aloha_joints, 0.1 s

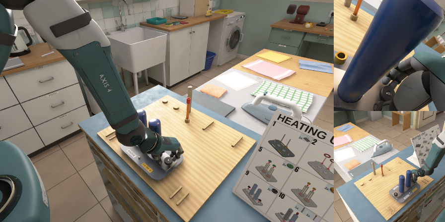R joints 13 31 136 -24 10, 493 -80 63, 3 10 -99, 93 -36 -1, 33, tips 15 23 125, 24 71 126, 6 71 125. Torso joints 709. Base. Camera 204 -392 592, 55 58 -60, 72 -69 -2
[0.228, 0.536, 2.375, -0.417, 0.170, 0.35, 0.015, 0.023, 0.125, 0.024, 0.071, 0.126, 0.006, 0.071, 0.125, 0.709, 0.000, 0.000, 0.000]

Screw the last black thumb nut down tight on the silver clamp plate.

[0.243, 0.525, 2.409, -0.444, 0.172, 0.35, 0.015, 0.022, 0.125, 0.024, 0.070, 0.126, 0.006, 0.072, 0.126, 0.709, 0.000, 0.000, 0.000]
